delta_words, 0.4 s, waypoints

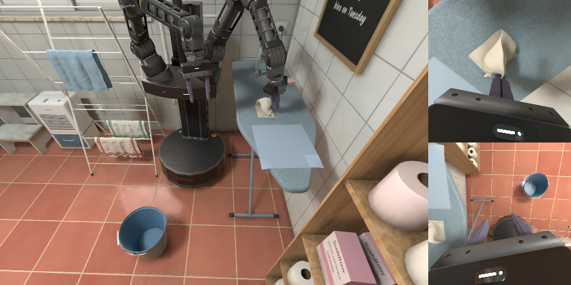R -63 444 728, 7 99 -12, -97 4 -24, 60. L 298 536 801, 26 96 14, 72 -29 63, 2. Camera 1467, 0 70 71, 100 1 0

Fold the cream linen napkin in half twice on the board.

R left 48 down 18 near 19 tipaway 1 cw 8 tipleft 2 L left 2 away 2 tipaway 8 cw 3 tipright 12 open 1
